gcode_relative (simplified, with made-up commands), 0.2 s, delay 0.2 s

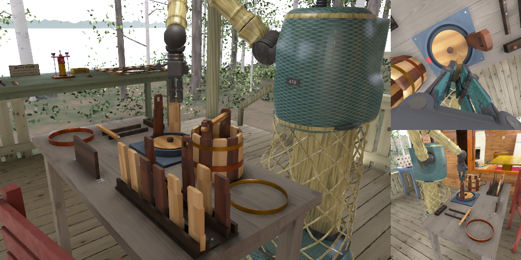R 575 -284 995, -2 -2 -100, -70 -72 3, 11. Base. Camera 1326 687 1271, -63 -71 -32, -75 66 1

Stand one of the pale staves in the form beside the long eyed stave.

G91 G1 X-1.6 Y-16.6 Z-8.2 A0.1 B0.0 C1.5 S0.5
